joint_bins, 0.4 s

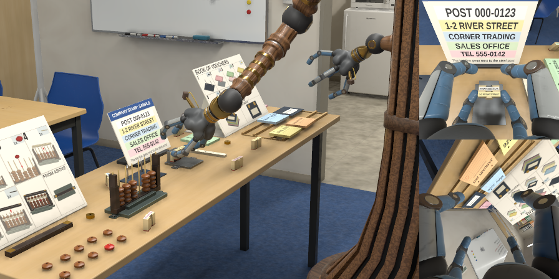R joints -13 -38 8 122 6 -30 -6, 481 -227 203, 80 11 -59, 57 14 81, 149, tips 0 -84 178, 84 0 179, 0 84 179, -84 0 179. L joints -29 45 132 87 22 -63 26, 589 513 77, 77 18 -62, 59 -59 56, 79, tips 0 49 178, 48 0 178, 1 -50 179, -50 1 178. Torso joints 611. Base. Camera -1059 2062 772, 66 -69 -29, -72 -69 -1

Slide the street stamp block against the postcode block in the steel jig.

128 128 128 128 128 128 128 195 128 128 128 128 128 128 128 128 128 128 128 128 130 125 127 120 131 132 125 100 128 128 128 128 128 128 128 128 128 128 128 128 128 128 128 128
